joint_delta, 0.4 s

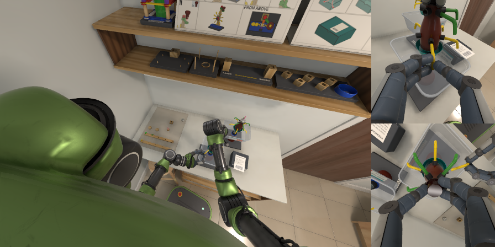R joints -40 13 101 -39 -100 -116, 483 26 294, 0 0 -100, -80 59 0, 15, tips 0 -15 144, 12 16 146, -12 16 146. L joints 4 -29 104 79 -74 4, 397 65 218, 79 -48 -37, -50 -86 4, 0, tips 0 9 145, 12 -8 147, -12 -9 147. Torso joints 786. Base. Camera 93 35 1019, 48 26 -83, 48 -88 0

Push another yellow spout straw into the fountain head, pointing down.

R500500499499502500486t500521490i500483493m500483493 L528522488487438505499t500492496i500506497m500507497 B500500500
